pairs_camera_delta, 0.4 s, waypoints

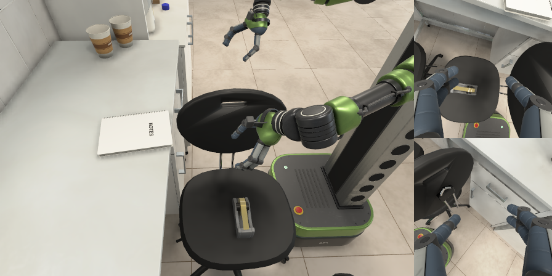R 114 -339 980, -60 74 31, -69 -67 26, 84, tips 0 -50 146, 12 51 147, -12 51 147. L 91 32 717, -59 51 63, -12 -82 56, 85, tips 0 50 147, 12 -51 147, -12 -51 147. Camera 1463, 0 -67 -74

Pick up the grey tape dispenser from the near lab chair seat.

R: position x=+48 y=+25 z=-63 rotation rx=-10.4 ry=-1.3 rz=+2.5 grip=-5 thumb thumb_x=+0 thumb_y=-2 thumb_z=-1 index index_x=+0 index_y=+0 index_z=-1 middle middle_x=+0 middle_y=+0 middle_z=-1 | L: position x=+8 y=+20 z=+9 rotation rx=+0.7 ry=-15.3 rz=-8.8 grip=-5 thumb thumb_x=+0 thumb_y=+2 thumb_z=+0 index index_x=+0 index_y=+1 index_z=+0 middle middle_x=+0 middle_y=+1 middle_z=+0
